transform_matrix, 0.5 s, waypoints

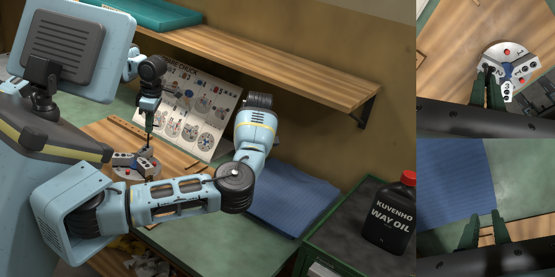R 600 -321 162, 0 -1 -100, -100 -1 0, 22. L 498 8 182, 0 0 -100, -84 -54 0, 6. Base. Camera -377 -901 893, 69 52 -50, 65 -75 11
right matrix: 0.005 -1.000 -0.003 0.600 -1.000 -0.005 -0.006 -0.321 0.006 0.003 -1.000 0.162; gripper: 0.022
left matrix: 0.545 -0.839 -0.002 0.498 -0.839 -0.545 0.003 0.008 -0.004 0.000 -1.000 0.182; gripper: 0.006
base: 0.000 0.000 0.000

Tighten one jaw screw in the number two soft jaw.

right matrix: 0.005 -1.000 -0.003 0.600 -1.000 -0.005 -0.010 -0.322 0.009 0.003 -1.000 0.161
left matrix: -0.007 -1.000 -0.003 0.497 -1.000 0.007 0.002 0.008 -0.002 0.003 -1.000 0.180; gripper: 0.000
